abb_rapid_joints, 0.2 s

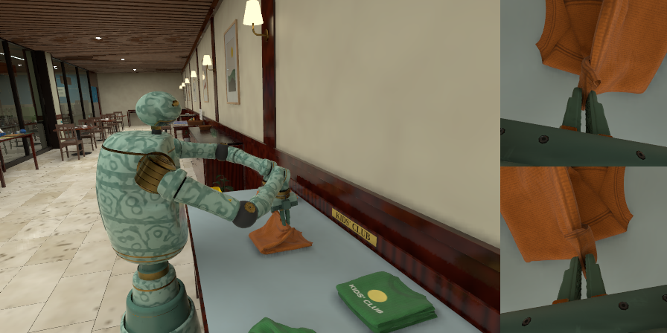R joints 64 11 -53 76 89 -127 2, 564 -80 132, 13 0 -99, 99 0 13, 8. L joints 89 17 -96 75 105 -91 -2, 567 81 130, 13 1 -99, -99 -1 -13, 8. Torso joints 333. Base. Camera 125 -1171 659, 25 94 -23, 97 -26 -3
T_ROB_R: MoveAbsJ [63.8,10.5,-53.2,76.1,88.5,-126.6,2.1], vmax, fine, tool0;
T_ROB_R: g_MoveTo 8.2;
T_ROB_L: MoveAbsJ [89.2,17.4,-95.9,75.5,105.0,-91.3,-2.1], vmax, fine, tool0;
T_ROB_L: g_MoveTo 7.6;
Set_torso [333.5];
Set_base [0.0,0.0,0.0];

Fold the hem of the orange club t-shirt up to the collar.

T_ROB_R: MoveAbsJ [63.5,8.0,-52.9,68.0,77.7,-115.7,-8.4], vmax, fine, tool0;
T_ROB_R: g_MoveTo 5.9;
T_ROB_L: MoveAbsJ [86.2,14.2,-95.2,66.9,99.4,-87.0,-8.0], vmax, fine, tool0;
T_ROB_L: g_MoveTo 6.4;
Set_base [0.2,0.2,0.0];
